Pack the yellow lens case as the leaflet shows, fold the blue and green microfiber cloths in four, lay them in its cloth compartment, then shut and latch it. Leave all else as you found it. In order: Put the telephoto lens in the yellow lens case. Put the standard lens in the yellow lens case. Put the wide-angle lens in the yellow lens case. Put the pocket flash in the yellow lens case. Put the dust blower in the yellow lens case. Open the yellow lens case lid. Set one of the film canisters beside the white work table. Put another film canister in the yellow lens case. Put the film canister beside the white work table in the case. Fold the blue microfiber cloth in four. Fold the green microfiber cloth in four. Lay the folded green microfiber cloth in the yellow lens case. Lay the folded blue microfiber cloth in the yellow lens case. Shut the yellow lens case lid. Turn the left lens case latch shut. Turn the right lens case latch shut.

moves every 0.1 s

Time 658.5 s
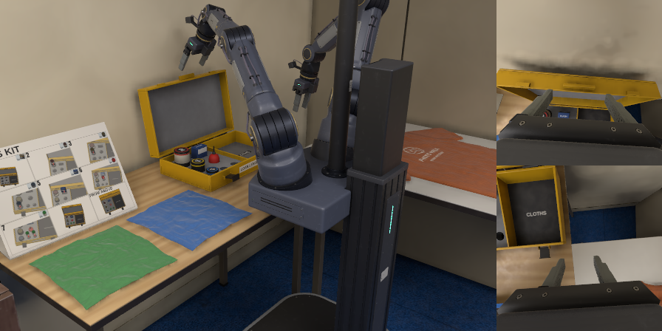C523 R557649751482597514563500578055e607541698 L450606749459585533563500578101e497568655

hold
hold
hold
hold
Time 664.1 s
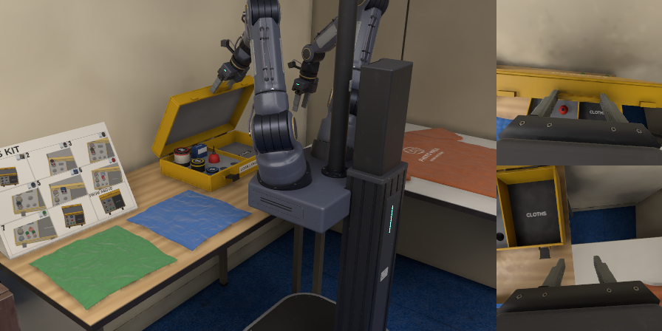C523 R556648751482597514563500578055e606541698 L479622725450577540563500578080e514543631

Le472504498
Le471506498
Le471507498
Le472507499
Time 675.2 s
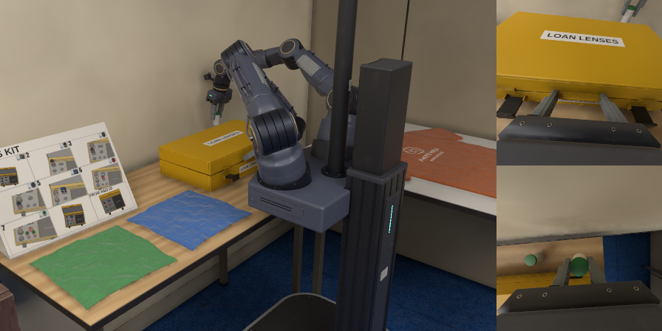C523 R471666784482597514563500578032e548590738 L509679701439561550563500578080e497581664

R513465490e518476499
R527475482e531468500
R538486475e539464499
R542495471e540466496
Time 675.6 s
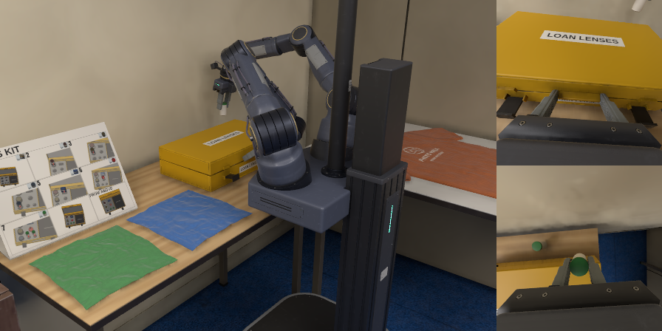C523 R480655778482597514563500578032e560577737 L509679701439561550563500578080e497581664

R543499470e538469493
R544500470e537472491
R545500470
R545499470
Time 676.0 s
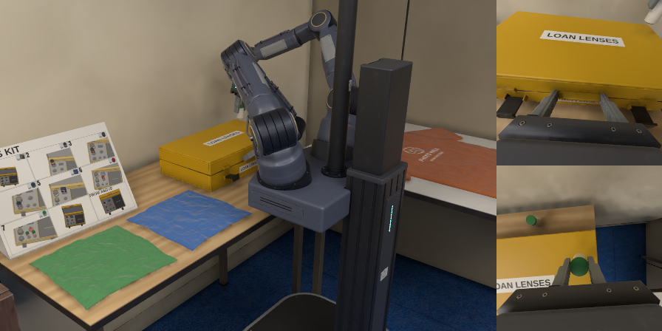C523 R499655765482597514563500578032e576564733 L509679701439562550563500578080e497581664

R544499470
R545499470
R544500470
R544499470
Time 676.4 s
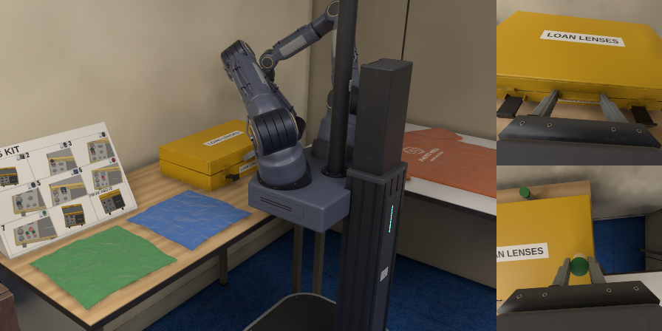C523 R517655753482597514563500578032e588553724 L509679701439562550563500578080e497581664

R545499470
R544499470
R545500470
R544500470
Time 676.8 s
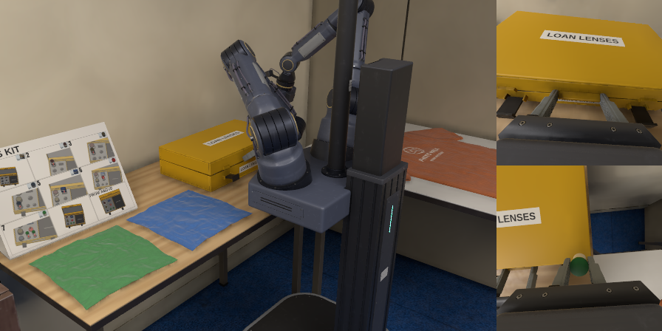C523 R536655741482597514563500578032e599545710 L509679701439562550563500578080e497581664

R544501471
R541505472
R534515477
R524525483
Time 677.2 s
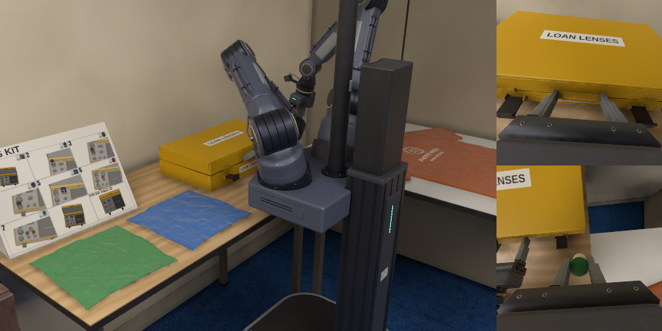C523 R553658730482597514563500578032e605540697 L509679701439562550563500578080e497581664

R514531490500500499500
R507533494e490515538
R502532497
R500530498e485520539
